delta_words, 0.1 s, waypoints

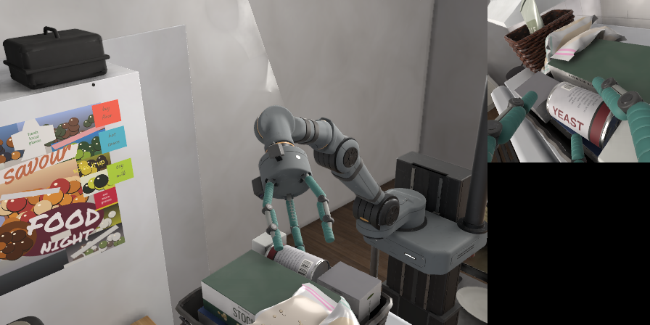R 80 503 737, 11 45 -88, -88 -37 -30, 87. Base. Camera 2078, -2 41 91, 100 5 0

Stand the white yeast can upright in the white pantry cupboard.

R left 8 down 8 near 7 tipaway 0 B500500500
